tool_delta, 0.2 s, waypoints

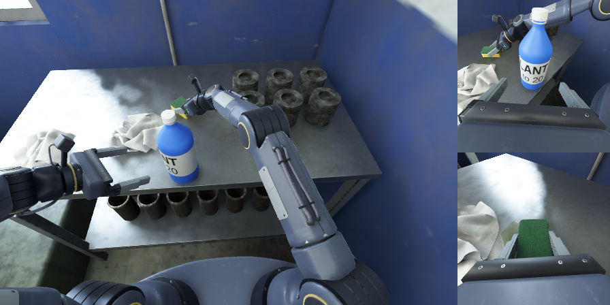R -183 613 700, -66 57 48, 58 -1 81, 61. L -243 471 316, 65 50 58, 67 0 -75, 110. Camera 638, 0 80 60, 100 0 0

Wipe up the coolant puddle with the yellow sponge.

R495499503500500500486 L500500500500500500500
